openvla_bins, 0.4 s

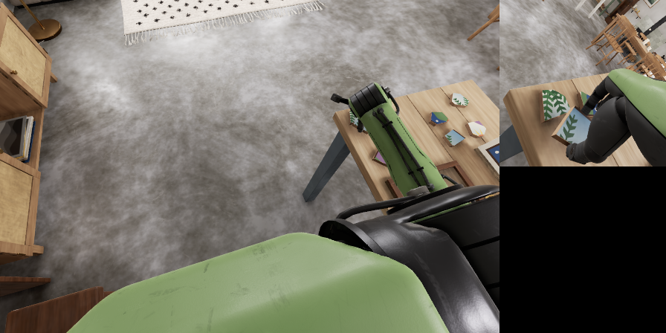R 368 -141 769, 18 47 86, 66 -71 25, 31, tips 15 15 124, 15 76 125, 6 45 63, -10 43 55. Base. Head -17 64. Camera 683, 0 -44 -90

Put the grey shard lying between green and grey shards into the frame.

124 129 125 128 125 106 41 128 128 128 128 128 128 128 128 128 128 128 128 128 128 128 128 128
